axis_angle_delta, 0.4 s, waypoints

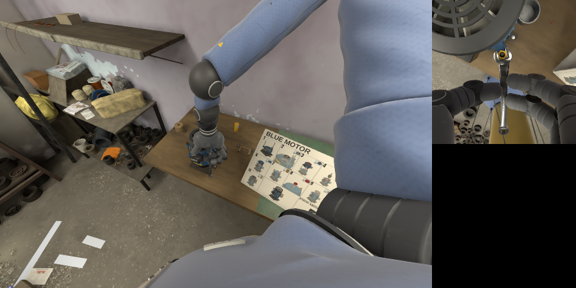R 484 -131 173, 0 0 -100, -34 -94 0, 4, tips 0 -14 159, 15 12 160, -15 13 160. Base. Head -20 49. Camera 129 -33 706, 62 -22 -76, -34 -94 0

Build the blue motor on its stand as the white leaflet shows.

position: 0.1 0.0 0.1; rotation: 0.02 0.03 1.00 2.0; gripper: 0.0; thumb: 0.0 0.2 -0.2; index: 0.0 -0.3 -0.2; middle: 0.0 -0.5 -0.2
base: 0.0 0.0 0.0
head: 0.1 -0.1
